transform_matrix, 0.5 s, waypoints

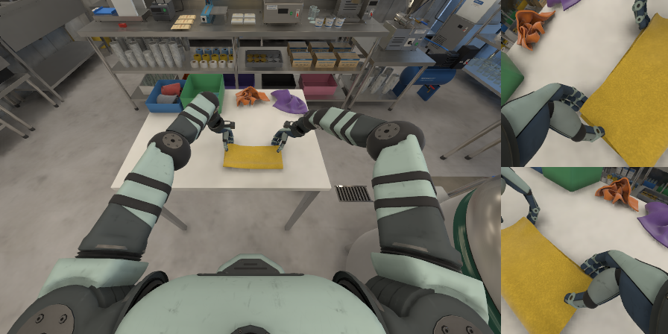R 622 -116 836, -40 44 -81, 92 22 -33, 51, tips 13 7 104, 18 72 106, 3 71 105, -11 72 103. L 631 98 831, -43 -11 -90, -89 22 40, 52, tips 13 -7 104, 18 -71 105, 3 -71 105, -10 -71 102. Base. Head 0 56. Camera 127 -1 1411, 56 0 -83, 0 -100 0
right matrix: -0.027 0.917 -0.397 0.622 0.872 0.215 0.439 -0.116 0.489 -0.335 -0.806 0.836; gripper: 0.051; thumb: 0.013 0.007 0.104; index: 0.018 0.072 0.106; middle: 0.003 0.071 0.105; ring: -0.011 0.072 0.103
left matrix: -0.151 -0.892 -0.425 0.631 -0.970 0.217 -0.111 0.098 0.192 0.395 -0.898 0.831; gripper: 0.052; thumb: 0.013 -0.007 0.104; index: 0.018 -0.071 0.105; middle: 0.003 -0.071 0.105; ring: -0.010 -0.071 0.102
base: 0.000 0.000 0.000
head: 0.000 0.978

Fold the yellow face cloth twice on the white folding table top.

right matrix: -0.027 0.917 -0.397 0.623 0.872 0.216 0.439 -0.116 0.488 -0.335 -0.806 0.838; gripper: 0.052; middle: 0.003 0.072 0.105
left matrix: -0.151 -0.892 -0.425 0.631 -0.970 0.218 -0.112 0.097 0.192 0.395 -0.898 0.833; thumb: 0.013 -0.008 0.104; ring: -0.010 -0.072 0.102
